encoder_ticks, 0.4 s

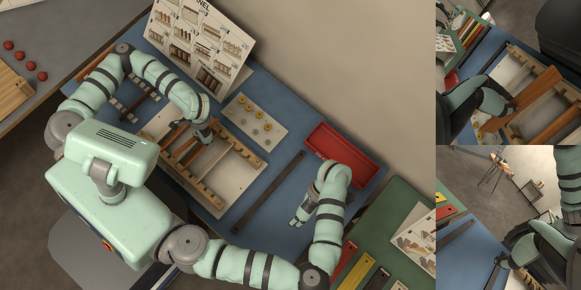R joints 91 89 -86 100 -120 149 -30, 363 -402 1047, 0 0 -100, -100 0 0, 35, tips 13 15 104, 18 63 105, 3 63 106. L joints 79 35 -62 115 114 -103 35, 356 9 977, -1 39 -92, 0 92 39, 0, tips 13 -30 105, 14 -46 106, 5 -37 55. Torso joints 260. Base. Camera 6 -306 2305, 27 18 -95, 67 -74 5
3082,3062,1065,3184,688,3743,1702,35,13,15,104,18,63,105,3,63,106,2943,2449,1339,3352,3347,876,2446,0,13,-30,105,14,-46,106,5,-37,55,260,0,0,2048

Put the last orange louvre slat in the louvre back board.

3085,3063,1065,3186,688,3745,1701,35,12,15,104,18,63,105,3,64,106,3054,2222,1288,3121,3358,840,2484,0,14,-38,103,14,-39,104,5,-37,55,259,0,0,2048
